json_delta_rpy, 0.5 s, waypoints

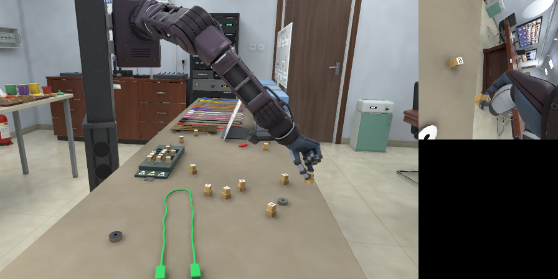R 406 -587 64, 19 -42 -89, 91 42 0, 3, tips 13 27 104, 13 50 106, 5 37 58, -8 34 52, -18 33 47. Base. Camera -68 -1168 359, 31 91 -28, 95 -32 1

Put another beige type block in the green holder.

{"arm": {"position": {"x": 7.1, "y": -2.3, "z": 12.4}, "rotation": {"roll": 0.3, "pitch": -0.4, "yaw": -1.0}, "grip": 0.00, "thumb": {"thumb_x": -0.1, "thumb_y": 4.7, "thumb_z": -0.9}, "index": {"index_x": 0.8, "index_y": -5.5, "index_z": -1.5}, "middle": {"middle_x": -0.1, "middle_y": -0.1, "middle_z": -0.3}, "ring": {"ring_x": 0.0, "ring_y": 0.9, "ring_z": -1.1}, "little": {"little_x": 0.4, "little_y": -0.1, "little_z": 0.6}}, "base": {"forward": 0.0, "left": 0.1, "turn_left": 0.0}}
